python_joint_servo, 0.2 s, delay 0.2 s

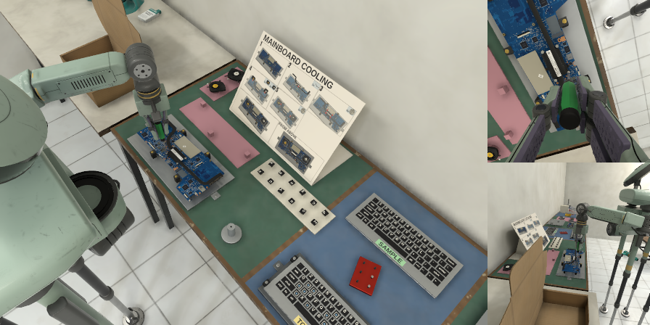R joints -106 108 71 126 64 94 87, 503 219 150, 0 0 -100, -93 36 0, 20. Torso joints 616. Base. Camera 227 -493 974, 38 45 -81, 76 -65 0
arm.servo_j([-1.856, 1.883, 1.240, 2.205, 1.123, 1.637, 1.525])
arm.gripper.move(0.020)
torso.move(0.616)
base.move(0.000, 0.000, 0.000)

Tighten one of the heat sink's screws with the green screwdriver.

arm.servo_j([-1.872, 1.925, 1.255, 2.207, 1.101, 1.600, 0.585])
arm.gripper.move(0.000)
